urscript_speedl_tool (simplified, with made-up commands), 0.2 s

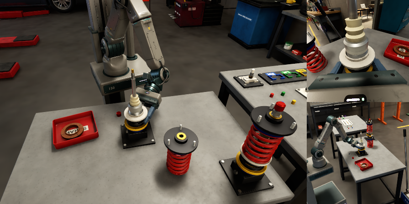R -66 519 564, -43 37 -82, -89 -1 46, 75. Base. Camera 618, 0 62 79, 100 0 0

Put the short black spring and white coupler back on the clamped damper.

speedl(in_tool([-0.006, 0.011, -0.004, 0.00, 0.00, 0.00]), a=5)
rq_move(105)
set_base([0.000, 0.000, 0.00])
